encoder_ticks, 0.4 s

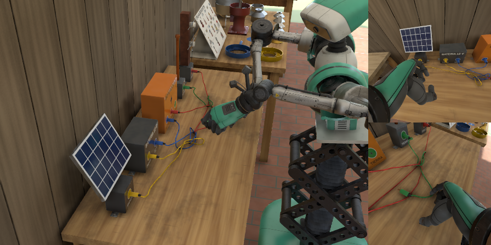R joints 103 16 -114 116 -116 95 14, 417 -23 843, 38 26 -89, 17 -96 -21, 51, tips 15 2 125, 15 91 125, 6 44 75, -10 40 66, -22 39 60. L joints 63 120 -46 126 103 -47 50, 418 397 1076, 17 -39 -91, -91 -43 1, 15, tips 17 -26 107, 17 -68 107, 6 -43 74, -10 -40 66, -21 -39 60. Torso joints 232. Base. Camera 262 1528 1807, 19 -82 -53, -97 -23 0
3218,2234,747,3373,732,3124,2208,51,15,2,125,15,91,125,6,44,75,-10,40,66,-22,39,60,2763,3409,1522,3483,3217,1510,2614,15,17,-26,107,17,-68,107,6,-43,74,-10,-40,66,-21,-39,60,232,0,0,2048

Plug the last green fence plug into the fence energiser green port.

3231,2243,769,3366,762,3131,2192,35,16,13,112,16,78,108,6,44,74,-10,40,66,-21,39,60,2764,3410,1521,3482,3218,1510,2613,15,17,-26,107,17,-68,107,6,-43,75,-10,-41,66,-22,-39,60,232,0,0,2048
